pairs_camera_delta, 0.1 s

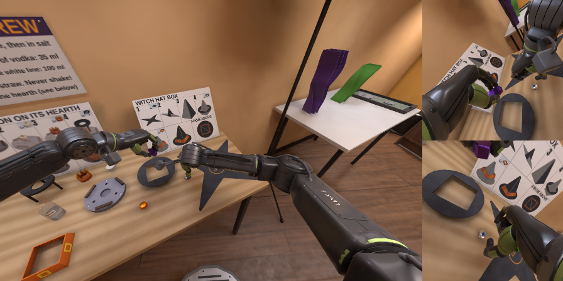R -111 135 635, -1 76 65, -33 -62 71, 26, tips 16 19 106, 16 76 107, 6 43 74, -10 40 66, -21 39 60. L -231 41 547, 17 55 82, -54 75 -38, 15, tips 15 -31 125, 24 -62 126, 6 -60 125, -10 -43 56, -22 -42 51. Base. Head -3 41. Camera 577, 0 -75 -66

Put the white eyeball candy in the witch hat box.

R: position x=+0 y=+8 z=+7 grip=+1 thumb thumb_x=+0 thumb_y=+0 thumb_z=+0 index index_x=+0 index_y=+0 index_z=+0 middle middle_x=+0 middle_y=+0 middle_z=+0 ring ring_x=+0 ring_y=+0 ring_z=+0 little little_x=+0 little_y=+0 little_z=+0 | L: position x=-1 y=+0 z=+0 grip=-15 thumb thumb_x=+1 thumb_y=-10 thumb_z=-2 index index_x=-1 index_y=+5 index_z=-1 middle middle_x=+0 middle_y=+3 middle_z=-1 ring ring_x=+0 ring_y=+1 ring_z=+0 little little_x=+0 little_y=+0 little_z=+0 | base forward=+0 left=+0 turn_left=+0.0
